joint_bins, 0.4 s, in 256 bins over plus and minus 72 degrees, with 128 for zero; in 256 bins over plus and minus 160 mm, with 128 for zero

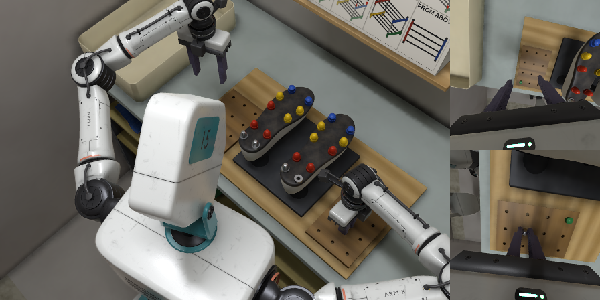R joints 101 56 -108 122 91 -80 -11, 379 -229 37, 0 0 -100, 97 -24 0, 16. L joints 108 40 -89 76 100 -106 -137, 528 269 221, 0 0 -100, 10 -99 0, 70. Torso joints 293. Base. Camera -190 -328 1344, 40 33 -85, 52 -85 -8

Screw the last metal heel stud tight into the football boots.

132 129 132 128 134 123 127 0 128 128 128 128 128 128 128 139 128 128 128 128
